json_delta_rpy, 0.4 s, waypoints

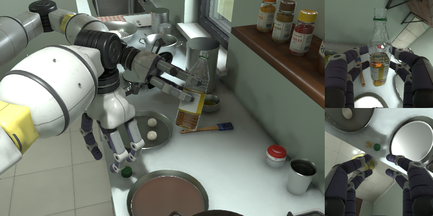R 615 225 1036, 1 0 -100, 84 -54 1, 50, tips 29 -38 234, 29 38 235, -29 38 234, -29 -37 235. L 817 528 1099, 93 -25 -26, -9 -86 51, 64, tips 29 45 233, 29 -45 233, -29 -44 233, -29 46 233. Camera 884 -407 1678, -15 80 -58, 98 19 0

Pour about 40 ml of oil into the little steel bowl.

{"right": {"position": {"x": -16.2, "y": -82.4, "z": 48.4}, "rotation": {"roll": -0.3, "pitch": 0.4, "yaw": 0.0}, "thumb": {"thumb_x": 0.0, "thumb_y": 0.2, "thumb_z": 0.0}, "index": {"index_x": 0.0, "index_y": 0.1, "index_z": 0.1}, "middle": {"middle_x": 0.0, "middle_y": -0.4, "middle_z": -0.5}, "ring": {"ring_x": 0.0, "ring_y": 0.2, "ring_z": -0.6}}, "left": {"position": {"x": 3.0, "y": 6.0, "z": -15.4}, "rotation": {"roll": -8.9, "pitch": 11.0, "yaw": 8.8}, "grip": 0.25, "thumb": {"thumb_x": 0.1, "thumb_y": -25.7, "thumb_z": -7.9}, "index": {"index_x": 0.0, "index_y": 37.7, "index_z": -12.1}, "middle": {"middle_x": 0.0, "middle_y": 36.5, "middle_z": -12.1}, "ring": {"ring_x": 0.0, "ring_y": -39.2, "ring_z": -13.0}}}
